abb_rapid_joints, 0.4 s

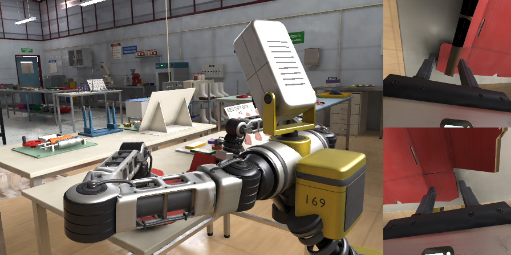R joints 101 51 -94 131 -86 76 -98, 344 -117 27, 12 21 -97, -1 -98 -21, 51. L joints 102 76 -95 130 -82 80 -125, 347 242 27, 12 -20 -97, 0 -98 21, 50. Torso joints 239. Base. Camera -320 743 432, 68 -71 -18, -73 -68 -3
T_ROB_R: MoveAbsJ [101.4,50.8,-93.9,131.2,-86.3,75.9,-98.0], vmax, fine, tool0;
T_ROB_R: g_MoveTo 50.5;
T_ROB_L: MoveAbsJ [101.9,76.2,-94.5,130.4,-81.9,80.0,-125.3], vmax, fine, tool0;
T_ROB_L: g_MoveTo 49.6;
Set_torso [238.8];
Set_base [0.0,0.0,0.0];

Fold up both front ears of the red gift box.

T_ROB_R: MoveAbsJ [102.8,49.2,-90.1,129.9,-81.8,73.2,-96.8], vmax, fine, tool0;
T_ROB_L: MoveAbsJ [103.6,74.5,-91.0,130.0,-75.5,78.3,-123.3], vmax, fine, tool0;
Set_base [0.0,0.1,0.0];
